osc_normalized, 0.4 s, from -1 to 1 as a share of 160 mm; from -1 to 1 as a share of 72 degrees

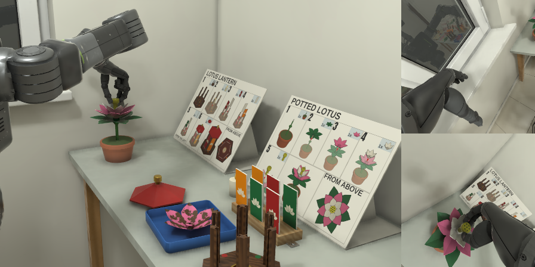R 638 -270 214, 0 0 -100, 68 -73 0, 21, tips 13 28 124, 24 65 125, 6 65 125, -10 43 56, -22 41 51. L 411 237 356, 0 0 -100, -100 0 0, 96, tips 15 12 123, 21 -106 124, 4 -106 125, -13 -107 122, -28 -104 102. Camera -967 -557 591, 95 0 -30, 0 -100 0

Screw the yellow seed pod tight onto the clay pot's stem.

[-0.003, 0.001, 0.035, 0.000, 0.000, 0.004, 0.38, 0.003, -0.048, 0.003, 0.002, 0.047, 0.002, 0.000, 0.051, 0.003, 0.002, -0.002, 0.011, 0.000, 0.000, 0.000, -0.002, 0.001, 0.001, 0.000, 0.000, 0.000, -1.00, 0.000, 0.000, 0.000, 0.000, 0.000, 0.000, 0.000, 0.000, 0.000, 0.000, 0.000, 0.000, 0.000, 0.000, 0.000]
